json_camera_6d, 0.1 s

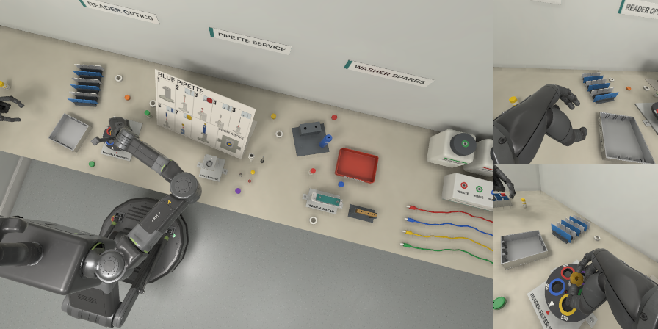R -569 -133 1314, -43 28 86, -27 -95 18, 12, tips 17 27 107, 18 64 108, 6 45 62, -10 42 56, -22 42 51. L -948 -217 1272, 67 18 72, -6 98 -18, 46, tips 15 -16 124, 23 -77 125, 6 -77 125, -10 -40 66, -21 -39 59. Base. Camera 1357, 0 -18 -98
{"right": {"position": [-0.569, -0.133, 1.314], "rotation": [-0.865, 0.153, -0.478, -0.266, -0.948, 0.177], "gripper": 0.012, "thumb": [0.017, 0.027, 0.107], "index": [0.018, 0.064, 0.108], "middle": [0.006, 0.045, 0.062], "ring": [-0.010, 0.042, 0.056], "little": [-0.022, 0.042, 0.051]}, "left": {"position": [-0.948, -0.217, 1.272], "rotation": [0.743, -0.073, -0.666, -0.064, 0.982, -0.179], "gripper": 0.046, "thumb": [0.015, -0.016, 0.124], "index": [0.023, -0.077, 0.125], "middle": [0.006, -0.077, 0.125], "ring": [-0.010, -0.040, 0.066], "little": [-0.021, -0.039, 0.059]}, "base": [0.000, 0.000, 0.000]}

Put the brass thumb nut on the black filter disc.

{"right": {"position": [-0.572, -0.131, 1.320], "rotation": [-0.865, 0.153, -0.479, -0.266, -0.947, 0.178], "gripper": 0.000, "thumb": [0.017, 0.034, 0.104], "index": [0.019, 0.055, 0.105], "middle": [0.006, 0.045, 0.062], "ring": [-0.011, 0.042, 0.057], "little": [-0.021, 0.041, 0.052]}, "left": {"position": [-0.948, -0.217, 1.272], "rotation": [0.743, -0.074, -0.666, -0.064, 0.982, -0.180], "gripper": 0.046, "thumb": [0.015, -0.016, 0.124], "index": [0.023, -0.077, 0.125], "middle": [0.006, -0.078, 0.125], "ring": [-0.010, -0.041, 0.065], "little": [-0.021, -0.039, 0.060]}, "base": [0.000, 0.000, 0.000]}
